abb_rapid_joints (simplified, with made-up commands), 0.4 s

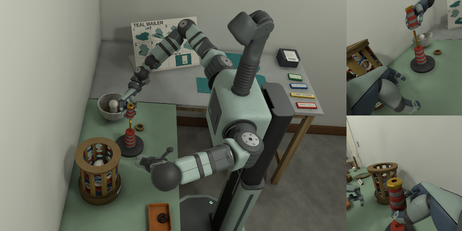R joints 114 73 30 109 -2 -22 -48, 441 -220 215, -19 74 -64, 97 26 1, 20, tips 12 16 105, 13 61 105, 5 37 53, -8 36 47. L joints 96 24 36 120 -6 29 -45, 369 -9 118, -23 -39 -89, -87 50 1, 38, tips 13 -5 104, 13 -74 106, 5 -36 62, -8 -34 55. Torso joints 828. Base. Camera 495 928 1368, -16 -69 -70, -99 11 11
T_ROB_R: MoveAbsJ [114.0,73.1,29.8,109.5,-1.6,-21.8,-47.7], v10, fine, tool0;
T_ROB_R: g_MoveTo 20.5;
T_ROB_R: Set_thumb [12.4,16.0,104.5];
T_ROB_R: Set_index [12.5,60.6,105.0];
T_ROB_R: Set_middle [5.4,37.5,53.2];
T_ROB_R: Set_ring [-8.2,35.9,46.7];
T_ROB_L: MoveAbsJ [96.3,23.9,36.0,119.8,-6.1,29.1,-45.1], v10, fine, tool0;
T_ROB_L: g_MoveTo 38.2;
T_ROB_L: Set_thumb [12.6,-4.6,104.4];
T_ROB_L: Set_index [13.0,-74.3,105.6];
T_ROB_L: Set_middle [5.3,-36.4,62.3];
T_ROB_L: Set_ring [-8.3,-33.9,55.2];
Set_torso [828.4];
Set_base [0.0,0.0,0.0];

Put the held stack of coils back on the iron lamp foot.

T_ROB_R: MoveAbsJ [112.8,72.1,30.1,110.5,-2.7,-20.0,-47.4], v30, fine, tool0;
T_ROB_R: g_MoveTo 5.4;
T_ROB_R: Set_thumb [14.1,30.9,101.5];
T_ROB_R: Set_index [14.2,47.6,102.0];
T_ROB_R: Set_middle [5.4,37.6,53.2];
T_ROB_R: Set_ring [-8.2,35.9,46.6];
T_ROB_L: g_MoveTo 38.3;
T_ROB_L: Set_thumb [12.5,-4.9,104.4];
T_ROB_L: Set_index [13.1,-74.1,105.5];
T_ROB_L: Set_middle [5.3,-36.3,61.6];
T_ROB_L: Set_ring [-8.3,-33.7,55.1];
Set_base [0.1,0.0,0.0];
